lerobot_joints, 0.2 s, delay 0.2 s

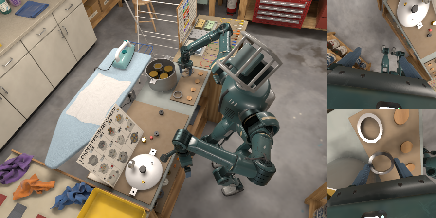R joints 74 117 -102 109 -91 63 -55, 192 -574 89, 0 0 -100, -72 70 0, 70. L joints 139 49 -116 91 -59 102 -142, 440 288 422, -1 0 -100, 0 -100 0, 110. Torso joints 387. Base. Camera 527 724 1409, -5 -61 -79, -97 23 -11
{"right_j1.pos": 74.1, "right_j2.pos": 117.1, "right_j3.pos": -101.7, "right_j4.pos": 108.6, "right_j5.pos": -91.0, "right_j6.pos": 63.1, "right_j7.pos": -54.8, "right_grip.pos": 63, "left_j1.pos": 138.6, "left_j2.pos": 49.3, "left_j3.pos": -116.5, "left_j4.pos": 90.8, "left_j5.pos": -59.5, "left_j6.pos": 102.1, "left_j7.pos": -142.5, "left_grip.pos": 100, "t1.pos": 387.4, "forward.pos": 0.0, "left.pos": 0.0, "turn_left.pos": 0.0}

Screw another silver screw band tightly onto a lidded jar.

{"right_j1.pos": 75.6, "right_j2.pos": 118.7, "right_j3.pos": -87.1, "right_j4.pos": 108.3, "right_j5.pos": -86.4, "right_j6.pos": 78.6, "right_j7.pos": -70.7, "right_grip.pos": 56, "left_j1.pos": 138.5, "left_j2.pos": 49.2, "left_j3.pos": -116.5, "left_j4.pos": 90.8, "left_j5.pos": -59.5, "left_j6.pos": 102.0, "left_j7.pos": -142.4, "left_grip.pos": 100, "t1.pos": 388.4, "forward.pos": 0.0, "left.pos": 0.0, "turn_left.pos": 0.0}
